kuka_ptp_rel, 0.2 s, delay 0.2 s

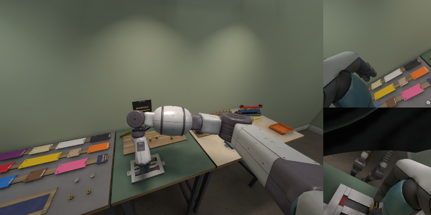R joints 96 36 -80 106 107 -98 -100, 555 -74 68, 8 0 -100, -98 18 -8, 4, tips 21 41 154, 24 76 155, 9 55 89. L joints 122 77 -56 122 87 -97 43, 561 378 478, 0 0 -100, -100 0 0, 119, tips 22 14 152, 30 -130 154, 6 -130 154. Torso joints 461. Camera 211 -32 596, 82 -31 -48, -35 -94 0

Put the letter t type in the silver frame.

R: PTP_REL {A1 -0.20, A2 -0.02, A3 -0.72, A4 0.72, A5 -2.31, A6 0.51, A7 0.58}
R: GRIP(1.4)
